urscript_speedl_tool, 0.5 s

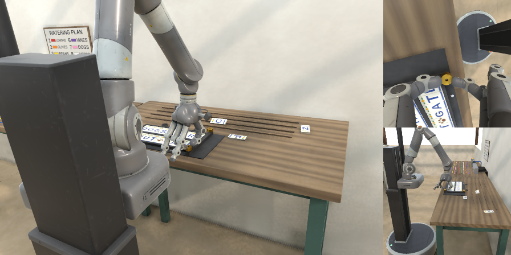R -44 488 990, -7 99 -8, -69 -11 -71, 19, tips 0 -23 157, 30 104 173, 0 19 160, -30 95 176. Base. Camera 1382, -2 38 92, 100 6 0

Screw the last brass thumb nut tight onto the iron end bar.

speedl(in_tool([0.000, 0.000, 0.000, 0.00, 0.00, 0.00]), a=5)
rq_move(209)
set_thumb([0.000, -0.016, 0.006])
set_index([0.000, -0.002, 0.003])
set_middle([0.000, 0.027, 0.009])
set_ring([0.000, 0.004, -0.002])
set_base([0.000, 0.000, 0.000])
